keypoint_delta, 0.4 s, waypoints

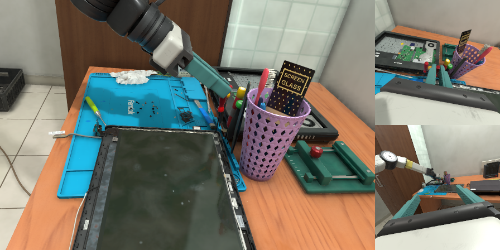R -540 87 94, 83 7 55, 55 -1 -84, 110. L 92 226 495, 83 56 5, 6 1 -100, 11. Camera 343, 6 54 84, 99 -12 0

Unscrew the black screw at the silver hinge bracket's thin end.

R500500500499500500500499500 L506501470491502567481503543
